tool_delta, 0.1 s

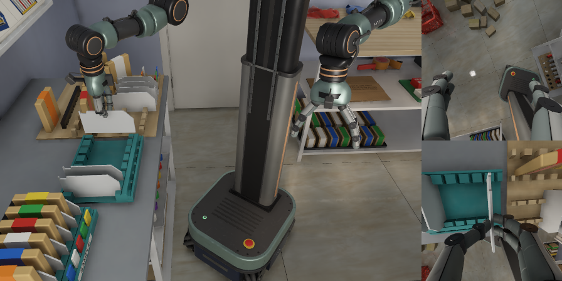R -321 570 811, -3 99 12, -4 -12 99, 0, tips 0 -8 145, 12 8 146, -12 8 146. L 284 520 630, 4 97 -22, -91 12 39, 126, tips 0 75 145, 12 -74 147, -12 -74 147. Base. Camera 741, 0 65 76, 100 0 0

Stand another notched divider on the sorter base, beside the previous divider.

R510443500500502500500t500512495i500492497m500491496 L500500500 B500500500
